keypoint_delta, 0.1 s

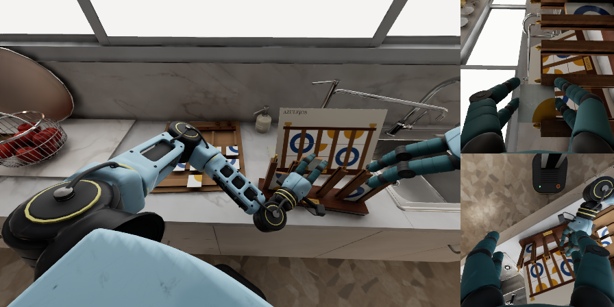R 306 225 117, 0 100 0, -85 0 52, 112, tips 19 -66 131, 19 66 131, -19 66 131, -19 -66 131. L 257 394 286, 73 -1 68, 1 100 0, 51, tips 18 34 131, 19 -34 131, -19 -35 131, -19 35 131. Base. Head 32 49. Camera 1531, 0 75 66, 100 0 0

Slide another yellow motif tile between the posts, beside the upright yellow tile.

R500500500i500500500m500500500 L500501500500513500500486500t500511500i500489500m500517497r500483497 B500500500
